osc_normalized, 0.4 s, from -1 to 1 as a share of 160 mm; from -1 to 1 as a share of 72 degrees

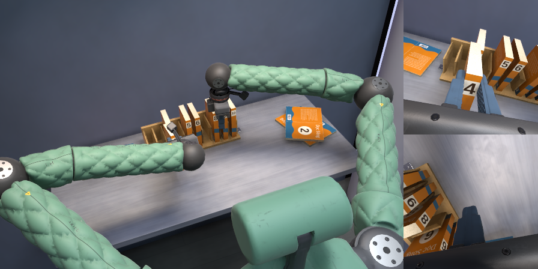R 733 -90 175, -1 0 -100, -98 19 0, 0. L 713 95 186, 91 6 -42, 6 -100 0, 20. Base. Camera -277 253 1067, 73 -19 -66, -32 -95 -8

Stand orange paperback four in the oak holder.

[0.179, -0.441, 0.032, 0.007, -0.002, 0.123, 1.00, -0.007, -0.245, -0.013, 0.004, -0.138, -0.037, 0.75, 0.000, 0.001, 0.001]
